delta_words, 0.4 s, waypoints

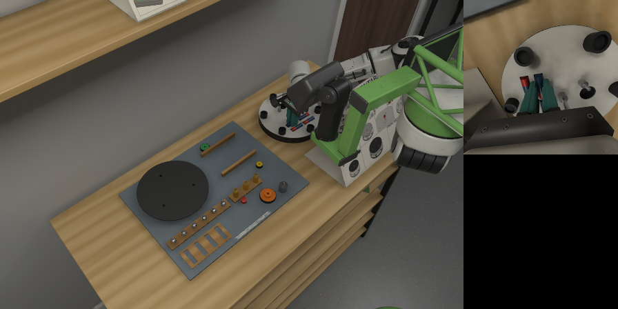R 217 1078 1047, 0 100 0, -60 0 80, 13. Base. Camera 1120, -1 77 63, 100 1 0

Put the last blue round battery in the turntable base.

R right 1 down 1 near 1 tipaway 0 open 15 B500500500
